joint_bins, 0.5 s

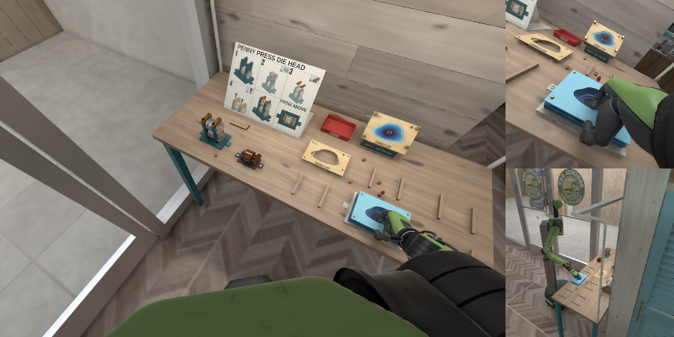R joints -42 54 95 -23 87, 282 -471 34, 12 13 -98, 80 -59 2, 15, tips 17 26 107, 18 67 107, 6 45 63, -10 43 56. Torso joints 901. Base. Head -8 58. Camera 118 -10 782, 53 -7 -85, -14 -99 0

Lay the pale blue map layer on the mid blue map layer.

135 118 119 134 117 0 128 123 130 127 133 130 128 128 128 128 128 128 128 128 128 128 128 128
